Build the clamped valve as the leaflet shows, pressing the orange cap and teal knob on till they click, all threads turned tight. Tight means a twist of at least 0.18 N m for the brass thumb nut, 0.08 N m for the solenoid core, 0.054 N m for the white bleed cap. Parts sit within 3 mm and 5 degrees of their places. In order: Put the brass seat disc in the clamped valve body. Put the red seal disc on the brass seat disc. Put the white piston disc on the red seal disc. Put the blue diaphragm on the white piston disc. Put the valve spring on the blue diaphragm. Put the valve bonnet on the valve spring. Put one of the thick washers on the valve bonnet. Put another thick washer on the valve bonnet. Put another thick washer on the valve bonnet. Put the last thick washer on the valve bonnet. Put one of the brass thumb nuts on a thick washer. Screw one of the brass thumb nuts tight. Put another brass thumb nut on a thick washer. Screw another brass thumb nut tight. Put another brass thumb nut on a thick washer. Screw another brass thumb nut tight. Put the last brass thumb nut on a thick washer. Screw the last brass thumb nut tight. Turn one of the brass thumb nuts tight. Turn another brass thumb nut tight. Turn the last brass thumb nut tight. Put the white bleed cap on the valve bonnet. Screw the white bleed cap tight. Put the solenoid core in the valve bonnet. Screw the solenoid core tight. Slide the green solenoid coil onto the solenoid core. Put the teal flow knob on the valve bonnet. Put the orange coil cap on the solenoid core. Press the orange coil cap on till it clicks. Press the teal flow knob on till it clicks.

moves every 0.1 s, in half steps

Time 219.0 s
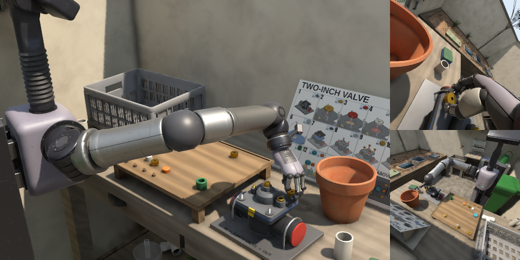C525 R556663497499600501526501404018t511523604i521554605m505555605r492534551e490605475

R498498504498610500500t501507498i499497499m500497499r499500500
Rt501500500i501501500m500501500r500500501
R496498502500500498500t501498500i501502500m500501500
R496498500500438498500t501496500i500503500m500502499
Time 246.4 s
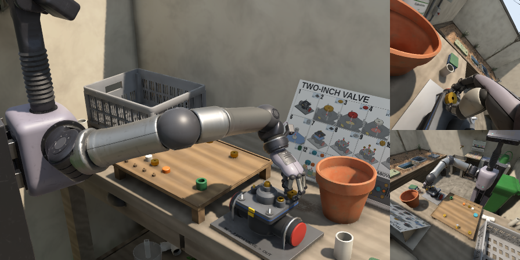C525 R556663498500600501552501414016t507526604i521554605m506556605r491536547e487602469

Rt515533483m498485493
hold
hold
Rt508518494i498492497m500493497
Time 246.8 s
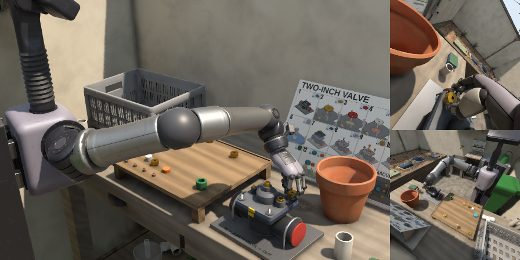C525 R556663498500600500551500414016t509526604i521554605m504555604r491536547e487602469

Rt499500500i500499500m501501501
Rt499498500i500501500m501502501
Rt499498500i500502500m501503500
R496498500500500500500t500498500i500504500m501504500
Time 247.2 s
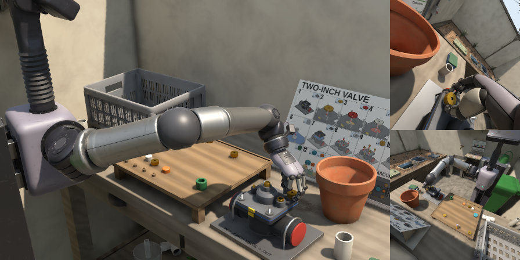C525 R556663497500600500550500414022t507522604i521556605m505558605r491536547e487602469

Rt501493500i500507500m501506500r500499502
Rt504493500i499505500m500503500r500499504
Rt504496500r501498506
Rr501499505
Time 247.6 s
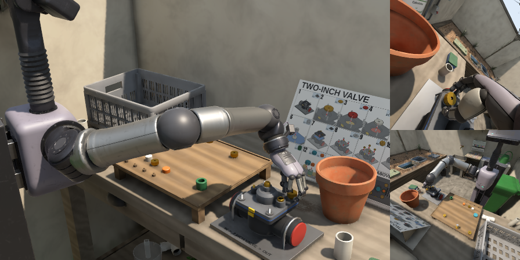C525 R556663497500600500551500414033t511516604i520562605m505562605r492534552e487602469

Rt502501500r500499504
R498494502r500500503
R498486502
R498476502
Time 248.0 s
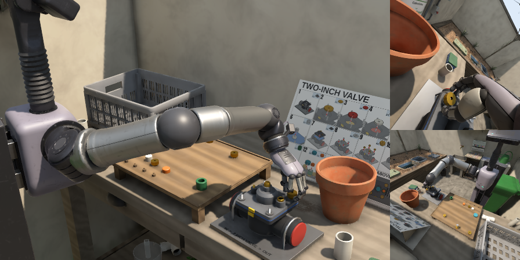C525 R556662497500600500551501414032t512517604i520562605m505562605r492534555e487602469

R498464502
R498450500
R498436500
R493428516500498500500
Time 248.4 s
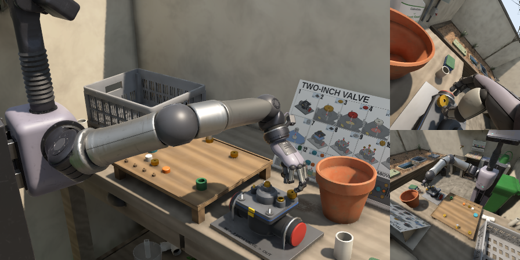C525 R556655497500600501551501414032t512517604i520562605m505562605r492534555e486599469

R481424545500496500500
R469436578500494500500
R457454608498492500500
R452476623498490500500
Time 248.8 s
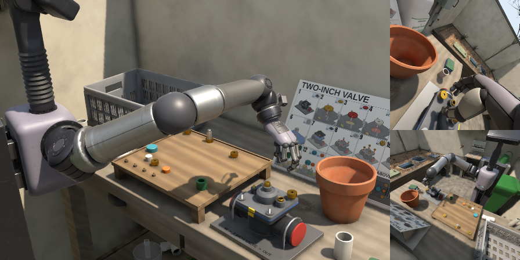C525 R551646509500600500553500415032t512517604i520562605m505562605r492534555e486595473

R450490633498488500500e508488571
R448496635500488500500t500499500i500501500m500501500
R448498635500488500500
R448500635500488500500
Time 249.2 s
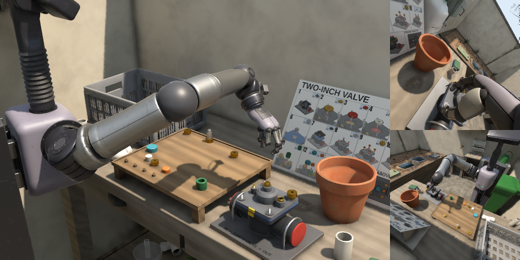C525 R544645529500600500559500419033t512517604i520562605m505562605r492534555e486593485

R448500635500488500500
R448500635500488500500
R448500635502488500500
R448498631502490500500
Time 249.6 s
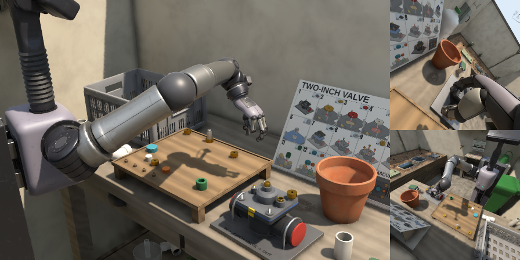C525 R536645550500600500564500423033t512516604i520563605m505563605r492534555e486592500

R450498625500490500500
R453502617500490500500
R455510608500490500500
R462524594
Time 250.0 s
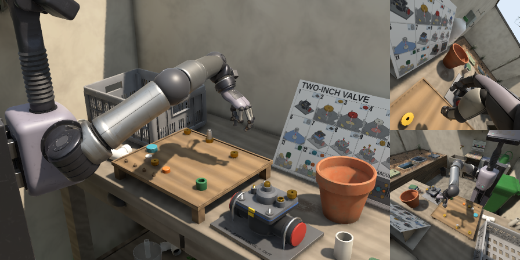C525 R529646568500600499568500426033t512516604i520563605m505563605r492534555e482595515

R469540576500494500500
R477554555500496500500
R484562533
R491562515
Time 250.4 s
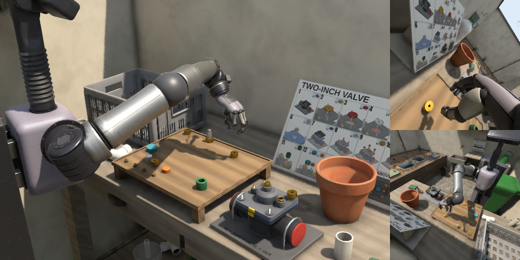C525 R526654577499600499569500428033t512516604i520563605m505563605r492534555e480600524

R496558504
R498550500
R498542500
R498534500
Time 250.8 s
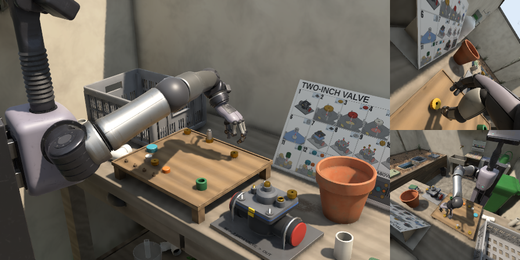C525 R526662577500600499569500428033t512516604i520563605m505563605r492534555e481604525

R498526500
R498516500
hold
R496502500
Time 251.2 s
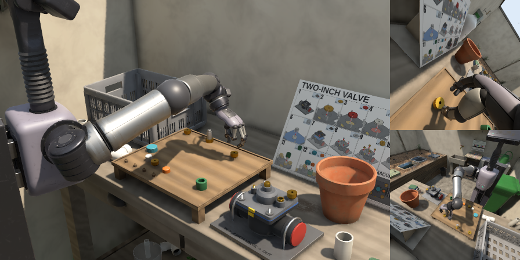C525 R526665577500600499569500428033t512516604i520563605m505563605r492534555e481605525

hold
hold
R498498500
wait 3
R498510500
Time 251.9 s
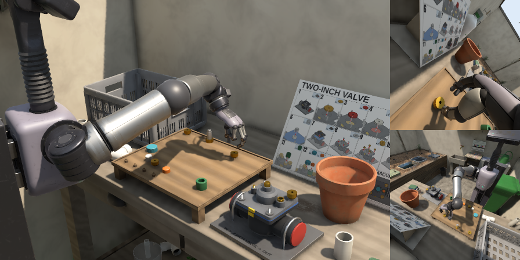C525 R526665577500600499569500428033t512516604i520563605m505563605r492534555e481605525

R498522502
R498532502502500498500
R498534502
R496532502
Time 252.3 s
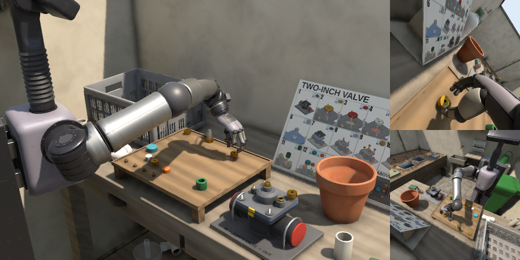C525 R526670577500600500569500428033t512516604i520563605m505563605r492534555e482607526

R498528500
R498524500
R498520500
R498514500
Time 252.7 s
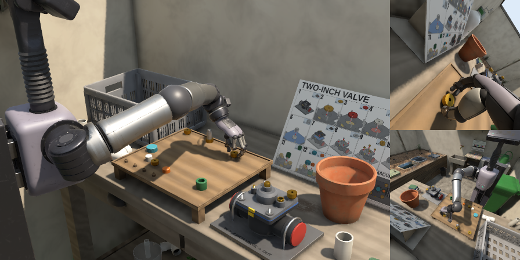C525 R526674577500600500569500428033t512516604i520563605m505563605r492534555e482609526

R496510500
R496506500
hold
hold
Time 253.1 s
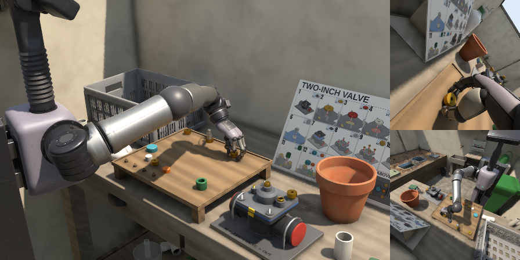C525 R525675577500600500569500428033t512516604i520563605m505563605r492534555e482610526

Rt501504500i500497500m500497500
Rt501505500i500496500m500496500
R498498500i500496500m500496500
Rt500504500i500496500m500496500
Rt500503500i500496500m500496500
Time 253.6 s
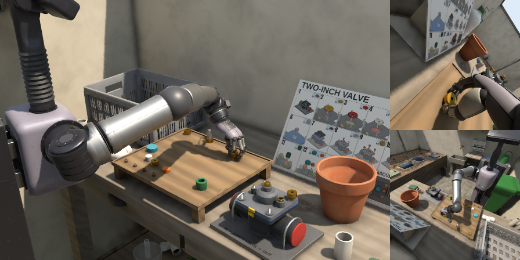C525 R525675577500600500569500428024t513521604i520558605m505558605r492534555e482610526

Rt500504500i500496500m500496500
Rt500499500i500496500m500496500
Rt500501500i499500500m500499500
Rt500508498i499498499m500498499r500500499
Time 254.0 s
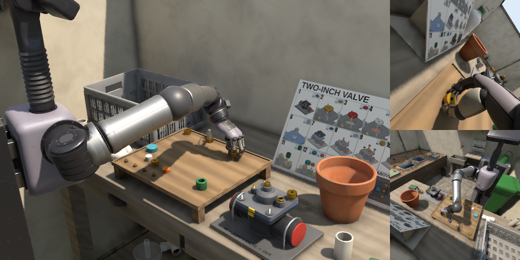C525 R525675577500600500569500428022t513521605i520555605m505555605r492534555e482610526

Rt501514496i499496499m500496498r500500497
Rt501515496i499494499m500495498
Ri499493498m499493497
Rr500500498
